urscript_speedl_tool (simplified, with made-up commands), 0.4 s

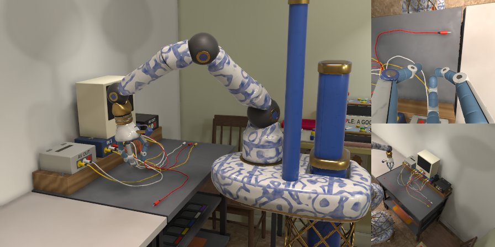R -192 469 1307, 15 99 8, -82 17 -55, 22, tips 0 -34 147, 10 6 147, -10 6 147. Base. Camera 608, 0 25 97, 100 2 0

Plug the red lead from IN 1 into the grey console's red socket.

speedl(in_tool([0.119, -0.038, 0.045, 0.02, -0.13, -0.67]), a=5)
rq_move(216)
set_thumb([0.000, 0.000, 0.000])
set_index([0.000, 0.000, 0.000])
set_middle([0.000, 0.000, 0.000])
set_base([0.000, 0.000, 0.000])
